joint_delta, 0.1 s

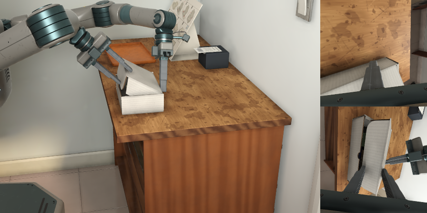R joints 121 29 -105 133 65 -77 11, 580 -61 124, 69 12 -71, 70 11 70, 50. L joints 99 14 -92 63 117 -76 56, 724 -40 57, -4 -43 -90, 14 -89 42, 0. Torso joints 485. Base. Camera 658 -1578 682, 3 91 -41, 100 -4 0

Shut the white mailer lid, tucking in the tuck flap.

R490495489487525513485492 L500499500499502498499500 B500500500
